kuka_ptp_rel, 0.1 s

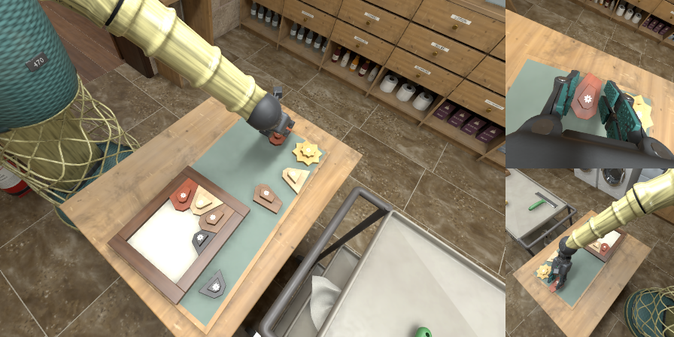R joints 124 -9 17 79 -133 34 -99, 878 172 70, 13 61 -78, 98 -21 0, 45. Torso joints 595. Camera 944 -376 676, -13 51 -85, 93 36 7

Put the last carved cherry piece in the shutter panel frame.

PTP_REL {A1 -0.10, A2 0.27, A3 0.31, A4 0.29, A5 0.12, A6 -0.71, A7 -0.73}
